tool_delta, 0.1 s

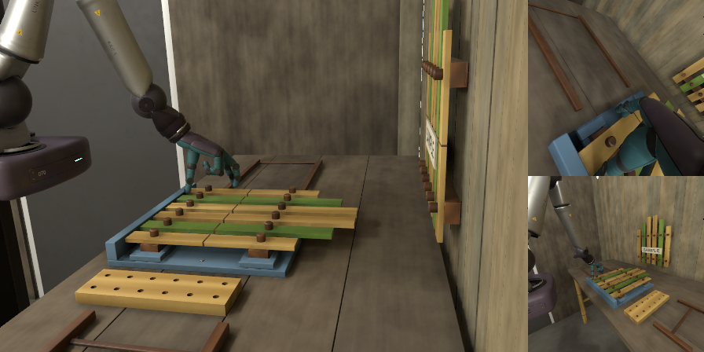R -144 305 1094, 1 100 0, 97 -1 23, 96, tips 14 -5 125, 24 106 124, 6 107 125, -10 41 66, -21 39 60. Base. Camera 362, -1 26 97, 100 5 0

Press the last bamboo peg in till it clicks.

R501495501502500500500t505474489i500500500m500500500r500500500l501500500 B500500500
